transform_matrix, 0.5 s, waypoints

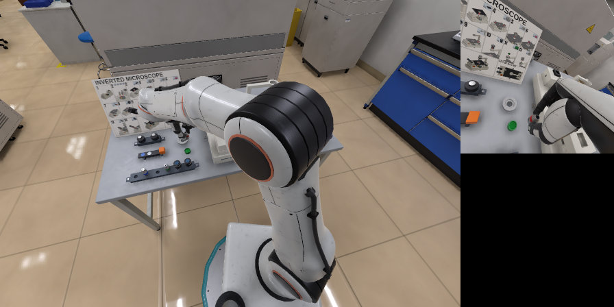R 531 412 866, -1 0 -100, 98 -18 -1, 7, tips 21 47 177, 22 85 178, 10 64 89, -14 61 80, -31 59 72. Base. Camera 14 164 1434, 59 5 -80, 9 -100 0
matrix: 0.178 0.984 -0.014 0.531 0.984 -0.178 -0.004 0.412 -0.006 -0.013 -1.000 0.866; gripper: 0.007; thumb: 0.021 0.047 0.177; index: 0.022 0.085 0.178; middle: 0.010 0.064 0.089; ring: -0.014 0.061 0.080; little: -0.031 0.059 0.072
base: 0.000 0.000 0.000

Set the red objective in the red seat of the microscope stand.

matrix: -0.050 0.999 -0.003 0.650 0.999 0.050 -0.004 0.298 -0.004 -0.003 -1.000 0.870; gripper: 0.000; thumb: 0.022 0.062 0.172; index: 0.024 0.071 0.173; ring: -0.014 0.060 0.080; little: -0.030 0.058 0.073
